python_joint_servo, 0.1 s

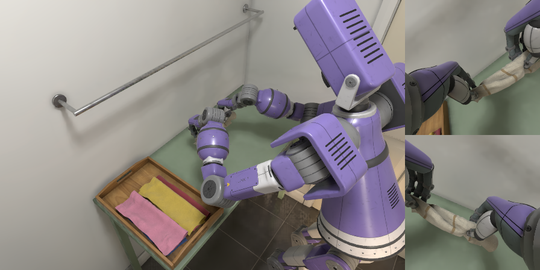R joints 60 13 -43 92 12 -80 46, 584 -24 141, 8 9 -99, 100 -1 8, 9, tips 13 34 124, 22 58 126, 4 58 127, -12 50 122. L joints 56 27 -38 100 21 -76 41, 576 118 141, 8 -8 -99, -100 1 -9, 1, tips 17 -39 123, 21 -58 126, 3 -53 125, -12 -49 121. Torso joints 483. Base. Camera -145 689 972, 57 -46 -68, -64 -76 -2
right.servo_j([1.048, 0.229, -0.754, 1.608, 0.203, -1.393, 0.805])
right.gripper.move(0.009)
right.move_thumb(0.013, 0.034, 0.124)
right.move_index(0.022, 0.058, 0.126)
right.move_middle(0.004, 0.058, 0.127)
right.move_ring(-0.012, 0.050, 0.122)
left.servo_j([0.981, 0.471, -0.668, 1.741, 0.369, -1.333, 0.716])
left.gripper.move(0.001)
left.move_thumb(0.017, -0.039, 0.123)
left.move_index(0.021, -0.058, 0.126)
left.move_middle(0.003, -0.053, 0.125)
left.move_ring(-0.012, -0.049, 0.121)
torso.move(0.483)
base.move(0.000, 0.000, 0.000)

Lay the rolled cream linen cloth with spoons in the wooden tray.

right.servo_j([1.049, 0.229, -0.753, 1.606, 0.205, -1.393, 0.804])
right.gripper.move(0.000)
right.move_thumb(0.016, 0.049, 0.120)
right.move_index(0.021, 0.048, 0.123)
right.move_middle(0.004, 0.052, 0.124)
left.servo_j([0.982, 0.470, -0.669, 1.739, 0.368, -1.333, 0.715])
left.gripper.move(0.000)
left.move_thumb(0.016, -0.049, 0.120)
left.move_index(0.021, -0.051, 0.123)
left.move_middle(0.004, -0.050, 0.124)
base.move(0.000, 0.006, 0.002)
